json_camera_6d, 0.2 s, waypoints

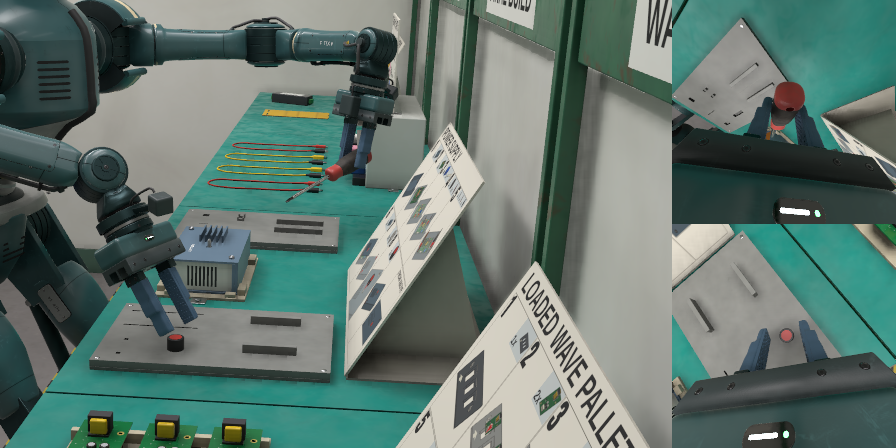R -205 122 1201, 47 88 -2, -45 22 -87, 42. L 31 -119 1724, -20 97 14, 66 24 -71, 33. Base. Camera 508, 5 -96 -27
{"right": {"position": [-0.205, 0.122, 1.201], "rotation": [0.761, -0.415, -0.498, -0.448, 0.218, -0.867], "gripper": 0.042}, "left": {"position": [0.031, -0.119, 1.724], "rotation": [0.724, 0.054, 0.688, 0.660, 0.236, -0.713], "gripper": 0.033}, "base": [0.000, 0.000, 0.000]}

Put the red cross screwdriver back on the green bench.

{"right": {"position": [-0.206, 0.121, 1.201], "rotation": [0.761, -0.415, -0.498, -0.448, 0.218, -0.867], "gripper": 0.042}, "left": {"position": [0.059, -0.094, 1.735], "rotation": [0.486, 0.086, 0.869, 0.851, 0.179, -0.494], "gripper": 0.000}, "base": [0.000, 0.000, 0.000]}
